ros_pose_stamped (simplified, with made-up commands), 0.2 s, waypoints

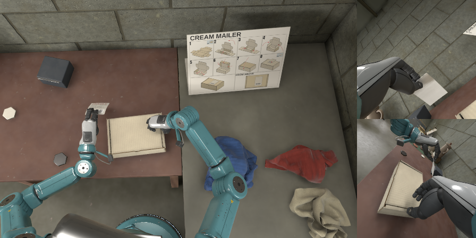R 541 -77 130, 0 0 -100, 22 98 0, 31, tips 15 24 125, 21 70 126, 4 70 126. L 577 179 179, 86 6 -50, -50 -4 -87, 0, tips 15 -43 123, 21 -52 125, 5 -52 125. Base. Camera 169 -182 1384, 32 3 -95, 7 -100 0
right_pose: {position: {x: 0.5408, y: -0.0770, z: 0.1298}, orientation: {x: -0.110, y: -0.994, z: 0.001, w: 0.000}}
right_gripper: {position: 0.0307}
right_thumb: {thumb_x: 0.0152, thumb_y: 0.0242, thumb_z: 0.1245}
right_index: {index_x: 0.0208, index_y: 0.0699, index_z: 0.1255}
right_middle: {middle_x: 0.0042, middle_y: 0.0700, middle_z: 0.1257}
left_pose: {position: {x: 0.5769, y: 0.1787, z: 0.1793}, orientation: {x: -0.635, y: 0.589, z: -0.340, w: 0.367}}
left_gripper: {position: 0.0000}
left_thumb: {thumb_x: 0.0154, thumb_y: -0.0425, thumb_z: 0.1230}
left_index: {index_x: 0.0207, index_y: -0.0515, index_z: 0.1250}
left_middle: {middle_x: 0.0046, middle_y: -0.0521, middle_z: 0.1246}
base: {forward: 0.0000, left: 0.0000, turn_left: 0.000}

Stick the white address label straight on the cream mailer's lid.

right_pose: {position: {x: 0.5409, y: -0.0772, z: 0.1298}, orientation: {x: -0.110, y: -0.994, z: 0.001, w: 0.000}}
right_gripper: {position: 0.0311}
right_thumb: {thumb_x: 0.0150, thumb_y: 0.0238, thumb_z: 0.1245}
right_index: {index_x: 0.0207, index_y: 0.0701, index_z: 0.1258}
right_middle: {middle_x: 0.0042, middle_y: 0.0700, middle_z: 0.1258}
left_pose: {position: {x: 0.5588, y: 0.1337, z: 0.1782}, orientation: {x: -0.644, y: 0.579, z: -0.334, w: 0.372}}
left_thumb: {thumb_x: 0.0196, thumb_y: -0.0676, thumb_z: 0.1101}
left_index: {index_x: 0.0192, index_y: -0.0305, index_z: 0.1140}
left_middle: {middle_x: 0.0049, middle_y: -0.0421, middle_z: 0.1189}
base: {forward: 0.0001, left: 0.0000, turn_left: 0.000}
